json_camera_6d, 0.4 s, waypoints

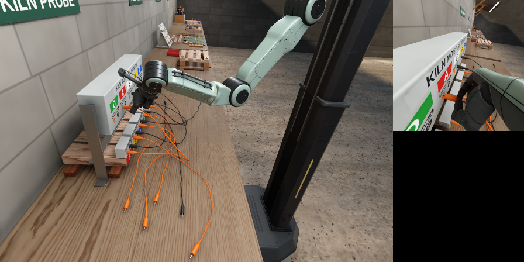R -257 -82 873, -52 72 45, 5 -51 86, 0, tips 22 45 128, 25 64 129, 8 53 80, -13 49 72. Base. Camera 622, 6 -84 -53
{"arm": {"position": [-0.257, -0.082, 0.873], "rotation": [-0.850, -0.476, -0.227, 0.053, -0.505, 0.861], "gripper": 0.000, "thumb": [0.022, 0.045, 0.128], "index": [0.025, 0.064, 0.129], "middle": [0.008, 0.053, 0.080], "ring": [-0.013, 0.049, 0.072]}, "base": [0.000, 0.000, 0.000]}

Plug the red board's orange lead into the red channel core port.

{"arm": {"position": [-0.267, -0.083, 0.870], "rotation": [-0.851, -0.474, -0.228, 0.048, -0.502, 0.863], "gripper": 0.000, "thumb": [0.024, 0.057, 0.122], "index": [0.028, 0.053, 0.124], "middle": [0.008, 0.053, 0.076], "ring": [-0.013, 0.051, 0.068]}, "base": [0.000, 0.000, 0.000]}
